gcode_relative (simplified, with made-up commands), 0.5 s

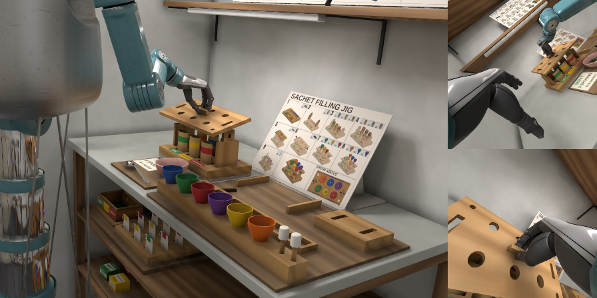R 488 -329 196, 26 -22 -94, 56 -75 33, 3, tips 11 37 124, 23 53 124, 5 57 126. L 465 101 232, 27 -44 -86, -45 73 -51, 96, tips 15 12 123, 21 -106 124, 4 -106 125. Base. Camera -1029 -821 495, 93 25 -26, 28 -96 7

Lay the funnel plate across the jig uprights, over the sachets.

T1 G91 G1 X0.2 Y-2.3 Z-10.7 A-0.5 B1.0 C0.5 S0.0
